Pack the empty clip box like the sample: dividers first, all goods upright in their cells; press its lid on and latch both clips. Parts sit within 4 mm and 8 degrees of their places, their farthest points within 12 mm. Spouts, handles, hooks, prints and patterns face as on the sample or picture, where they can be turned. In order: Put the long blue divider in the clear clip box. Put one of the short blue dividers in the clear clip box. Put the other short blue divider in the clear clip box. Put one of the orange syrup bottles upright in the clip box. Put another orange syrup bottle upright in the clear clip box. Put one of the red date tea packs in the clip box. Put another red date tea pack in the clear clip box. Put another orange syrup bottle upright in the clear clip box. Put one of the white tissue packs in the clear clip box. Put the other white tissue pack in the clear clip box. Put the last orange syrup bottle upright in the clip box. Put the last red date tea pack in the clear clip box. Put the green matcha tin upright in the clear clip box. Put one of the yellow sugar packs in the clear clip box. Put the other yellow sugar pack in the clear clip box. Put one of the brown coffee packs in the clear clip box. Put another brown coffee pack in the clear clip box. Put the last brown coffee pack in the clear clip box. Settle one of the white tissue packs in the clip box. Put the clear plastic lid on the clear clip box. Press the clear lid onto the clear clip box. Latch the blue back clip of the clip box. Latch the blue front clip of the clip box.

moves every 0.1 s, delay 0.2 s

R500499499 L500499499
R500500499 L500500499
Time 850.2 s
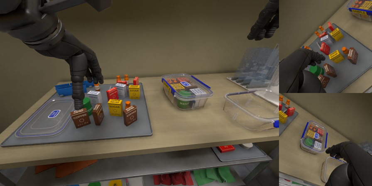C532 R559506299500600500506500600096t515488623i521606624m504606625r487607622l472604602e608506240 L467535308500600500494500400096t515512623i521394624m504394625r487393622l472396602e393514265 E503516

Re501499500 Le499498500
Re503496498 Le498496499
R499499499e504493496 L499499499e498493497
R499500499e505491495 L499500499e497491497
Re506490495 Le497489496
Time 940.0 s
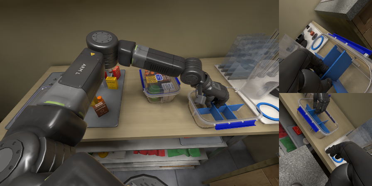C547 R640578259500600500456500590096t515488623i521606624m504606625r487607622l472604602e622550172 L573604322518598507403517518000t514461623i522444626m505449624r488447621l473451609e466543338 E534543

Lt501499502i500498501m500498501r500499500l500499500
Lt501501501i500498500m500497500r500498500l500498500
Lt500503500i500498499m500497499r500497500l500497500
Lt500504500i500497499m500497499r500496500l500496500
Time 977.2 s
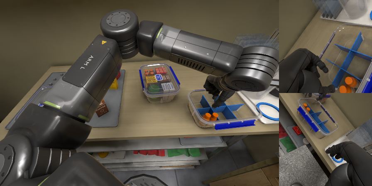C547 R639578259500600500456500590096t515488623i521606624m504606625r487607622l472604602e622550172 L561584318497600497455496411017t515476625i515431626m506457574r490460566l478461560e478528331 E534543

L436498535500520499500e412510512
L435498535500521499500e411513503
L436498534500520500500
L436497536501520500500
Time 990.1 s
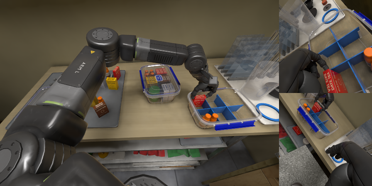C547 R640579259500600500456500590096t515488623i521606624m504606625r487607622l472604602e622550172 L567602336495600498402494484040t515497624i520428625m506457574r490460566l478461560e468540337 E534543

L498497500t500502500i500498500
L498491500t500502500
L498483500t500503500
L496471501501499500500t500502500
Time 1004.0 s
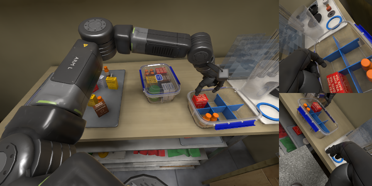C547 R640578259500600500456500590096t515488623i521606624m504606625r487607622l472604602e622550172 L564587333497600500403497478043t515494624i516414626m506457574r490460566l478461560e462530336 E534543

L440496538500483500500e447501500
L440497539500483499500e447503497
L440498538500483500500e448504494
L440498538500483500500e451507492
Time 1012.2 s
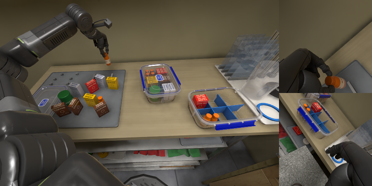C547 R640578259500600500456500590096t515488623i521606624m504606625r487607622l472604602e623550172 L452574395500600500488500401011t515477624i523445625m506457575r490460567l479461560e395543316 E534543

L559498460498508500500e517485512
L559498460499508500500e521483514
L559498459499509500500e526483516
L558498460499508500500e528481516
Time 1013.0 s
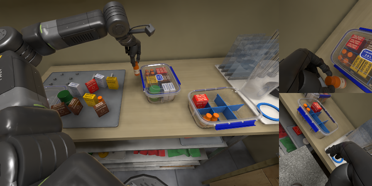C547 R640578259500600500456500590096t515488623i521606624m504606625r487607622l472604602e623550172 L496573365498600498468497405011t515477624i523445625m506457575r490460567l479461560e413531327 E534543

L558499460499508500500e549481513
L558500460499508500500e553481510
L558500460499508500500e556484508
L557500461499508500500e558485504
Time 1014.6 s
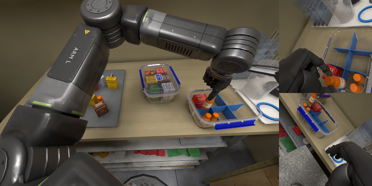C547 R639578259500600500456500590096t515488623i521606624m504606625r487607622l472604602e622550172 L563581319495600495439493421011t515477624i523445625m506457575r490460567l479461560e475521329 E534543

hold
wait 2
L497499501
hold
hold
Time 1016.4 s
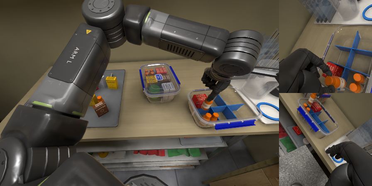C547 R639578259500600500456500590096t515488623i521606624m504606625r487607622l472604602e622550172 L562582319495600495446493416011t515477624i523445625m506457575r490460567l479461560e477520328 E534543

L499504499500497501500
L498510499
L498516499
L499523499
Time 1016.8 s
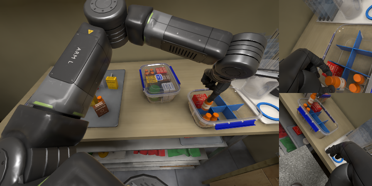C547 R639578259500600500456500590096t515488623i521606624m504606625r487607622l472604602e622550172 L562583319494600495449493414011t515477624i523445625m506457575r490460567l479461560e478521328 E534543

L499528499e505512503
L499530499e506511502
L499529499
L499523499
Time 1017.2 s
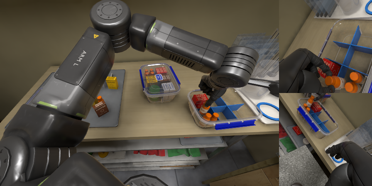C547 R639578259500600500456500590096t515488623i521606624m504606625r487607622l472604602e622550172 L562592318494600495449492414011t515477624i523445625m506457575r490460567l479461560e480525329 E534543

L499516499
L499508500
hold
hold
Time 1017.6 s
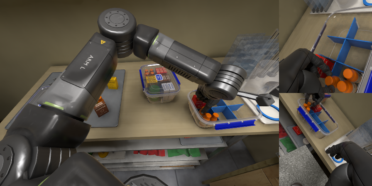C547 R639578259500600500456500590096t515488623i521606624m504606625r487607622l472604602e622550172 L562601318494600495449492414011t515477624i523445625m506457575r490460567l479461560e482529330 E534543

hold
Lt501498500i500502500
L498500500t500499500i500501500
Lt500501500i500499500
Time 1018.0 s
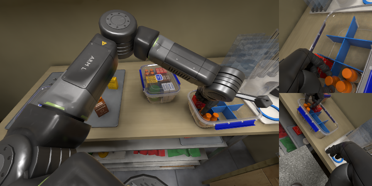C547 R639578259500600500456500590096t515488623i521606624m504606625r487607622l472604602e622550172 L562602318494600495449492414011t515477624i523445625m506457575r490460567l479461560e482529330 E534543

Lt500502500i500498500
L499499500t500503500i500497500
L499497500t500503500i500496500
L499490499t500503500i498489500
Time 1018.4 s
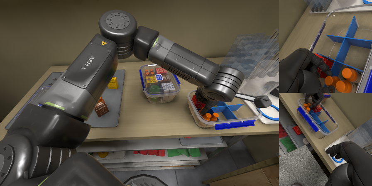C547 R639578259500600500456500590096t515488623i521606624m504606625r487607622l472604602e622550172 L562602318494600495449492414013t515478625i523444626m506457575r490460567l479461560e482529330 E534543

L499482499t500501500i496490500
L498470500t501498500i495492500
L495460502500501499500t500496500
L483458507500505499500t501495500i497499500e473479502
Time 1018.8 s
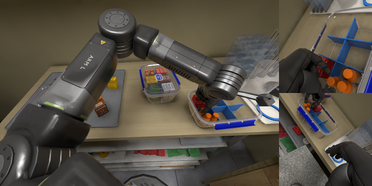C547 R639578259500600500456500590096t515488623i521606624m504606625r487607622l472604602e622550172 L562598318494600495449492414021t514481625i520433626m506457575r490460567l479461560e481527329 E534543

L468466513500511499500t500496500i497500500e457484507
L453479521501515499500i498500500e438495513
L444490525500518499500e427505513
L440496527500520499500
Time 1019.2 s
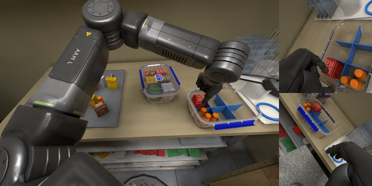C547 R639578259500600500456500590096t515488623i521606624m504606625r487607622l472604602e622550172 L555585322494600496442493419017t515476625i516431626m506457575r490460567l479461560e466522332 E534543

L440497527500520499500
L440498527500520499500
L440498527500520499500
L440499527500520500500e428522483
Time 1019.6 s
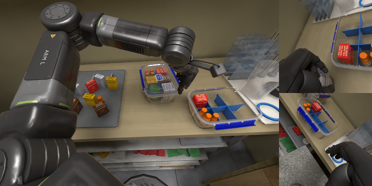C547 R640578259500600500456500590096t515488623i521606624m504606625r487607622l472604602e622550172 L534583332495600497424495436016t515475625i516431626m506457575r490460567l479461560e436528334 E534543

L439499527501520500500
L440498527501520499500
L440498527500520499500
L440499527500520499500
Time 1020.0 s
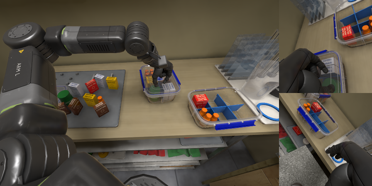C547 R640578259500600500456500590096t515488623i521606624m504606625r487607622l472604602e623550172 L512583342496600499410496457016t515475625i516431626m506457575r490460567l479461560e411537327 E534543

L440500528500521500500
L440500528500521499500
L440500528500521499500
L440500528500520499500
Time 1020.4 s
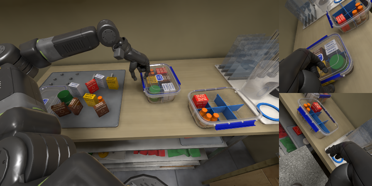C547 R640578259500600500456500590096t515488623i521606624m504606625r487607622l472604602e623550172 L490582353497600500402497481016t515475625i516431626m506457575r490460567l479461560e397545318 E534543

L440501528501521500500
L442501527501521500500
L442501527500521500500
Re501500500 L443501527500520499500e506495506
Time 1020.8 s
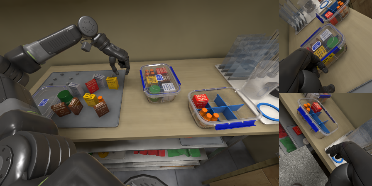C547 R640578259500600500456500590096t515488623i521606624m504606625r487607622l472604602e623550172 L468583363499600500400499508016t515475625i516431626m506457575r490460567l479461560e392548314 E534543

L443501527500520500500
L447502525500518500500
L454505521500516501500
L469509515500511501500
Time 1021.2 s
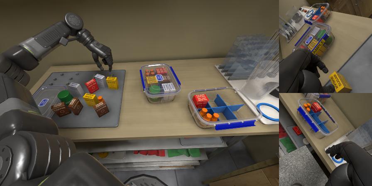C547 R640578259500600500456500590096t515488623i521606624m504606625r487607622l472604602e623550172 L446584374500600500406500533016t515475625i516431626m506457575r490460567l479461560e395547317 E534543

L484512508501506501500
L495509502
L499504500
hold
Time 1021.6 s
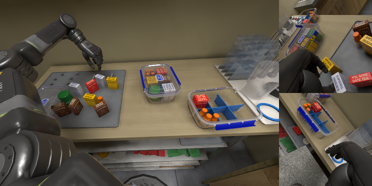C547 R640578259500600500456500590096t515488623i521606624m504606625r487607622l472604602e623550172 L435587379501600500410501544016t515475625i516431626m506457575r490460567l479461560e398547319 E534543

hold
hold
hold
hold
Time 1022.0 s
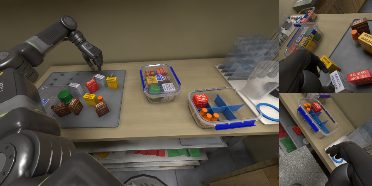C547 R640578259500600500456500590096t515488623i521606624m504606625r487607622l472604602e623550172 L435588379500600501410500544016t515475625i516431626m506457575r490460567l479461560e398547319 E534543

L502499499
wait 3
L500501499t500501500i499498500
L500503499t500507500i499493500
L500506499t500512500i500488500
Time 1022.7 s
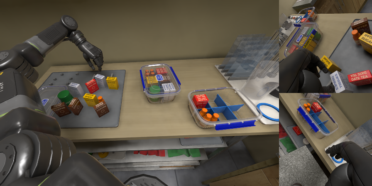C547 R640578259500600500456500590096t515488623i521606624m504606625r487607622l472604602e623550172 L436588379500600501410500544016t515475625i516431626m506457575r490460567l479461560e398547319 E534543

L500508499t500515500i500485500
L500510499
L500511499
L500512500
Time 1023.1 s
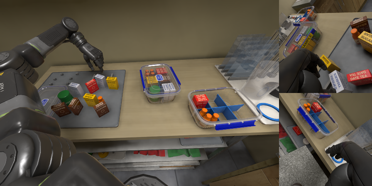C547 R640578259500600500456500590096t515488623i521606624m504606625r487607622l472604602e623550172 L436591379500600501410500544036t515488625i515417626m506457575r490460567l479461560e398547319 E534543

L500511500
L500511500
L500511499
L500510499
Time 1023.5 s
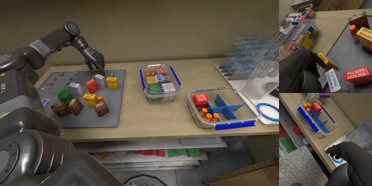C547 R640578259500600500456500590096t515488623i521606624m504606625r487607622l472604602e623550172 L436595379500600500410500544041t515492625i515414626m506457575r490460567l479461560e398549319 E534543

L500509499
L500507500
L500505500
hold
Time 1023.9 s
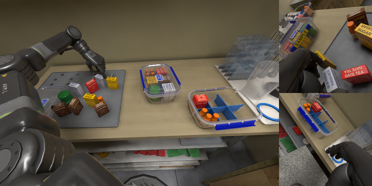C547 R640578259500600500456500590096t515488623i521606624m504606625r487607622l472604602e623550172 L436600379500600500410500545041t515492625i515414626m506457575r490460567l479461560e398549319 E534543

L500500499
hold
hold
Lt502487500
hold
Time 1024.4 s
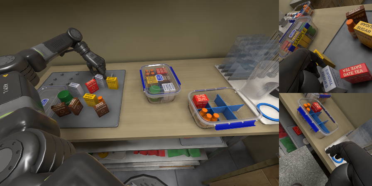C547 R640578259500600500456500590096t515488623i521606624m504606625r487607622l472604602e623550172 L436601379500600501410500544041t515492625i515414626m506457575r490460567l479461560e398550319 E534543

hold
Lt500495500
Lt499495499
Li500502499
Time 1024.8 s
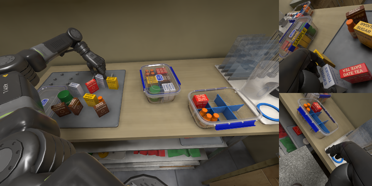C547 R640578259500600500456500590096t515488623i521606624m504606625r487607622l472604602e623550172 L436601379500600501410500544032t517481625i515413626m506457575r490460567l479461560e398550319 E534543

Li500503500
Lt500498500
hold
hold
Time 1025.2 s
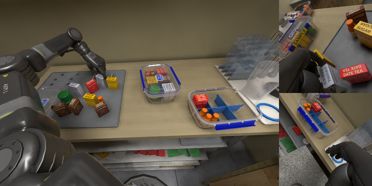C547 R640578259500600500456500590096t515488623i521606624m504606625r487607622l472604602e623550172 L436601379500600501410500544031t516480624i515412625m506457575r490460567l479461560e398550319 E534543

L500492499
L500484499
L500470499
Re501500500 L500460499e503488502
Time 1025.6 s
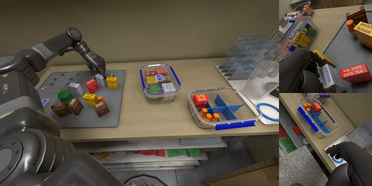C547 R640578259500600500456500590096t515488623i521606624m504606625r487607622l472604602e623550172 L436598379500600500410500544031t516481625i515413626m506457575r490460567l479461560e398549319 E534543

L501451500
L504449499
L520457494499498500500
L539469489499496500500
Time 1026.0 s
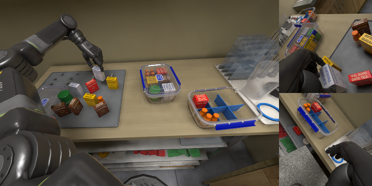C547 R640578259500600500456500590096t515488623i521606624m504606625r487607622l472604602e623550172 L436582379500600501410500544031t516481625i515413626m506457575r490460567l479461560e399545320 E534543

L557482485500494500500
L565491483500493500500
L570496481500493500500e508494505
L571498481500493500500e512491508
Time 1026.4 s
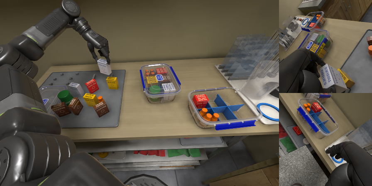C547 R640578259500600500456500590096t515488623i521606624m504606625r487607622l472604602e623550172 L454574374500600500408500538031t516481625i515413626m506457575r490460567l479461560e400543320 E534543

L571497481500492499500
L571498482500492499500
L571498482500492499500
L572499481500492499500e528488515
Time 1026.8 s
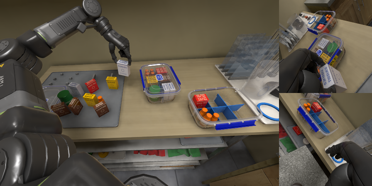C547 R640578259500600500456500590096t515488623i521606624m504606625r487607622l472604602e623550172 L480572367499600500404499529031t516481625i515413626m506457575r490460567l479461560e406540324 E534543

L571499481500492499500e533487516
L570499481500492499500e536485515
L570499482500493499500e542485515
L570499482500492499500
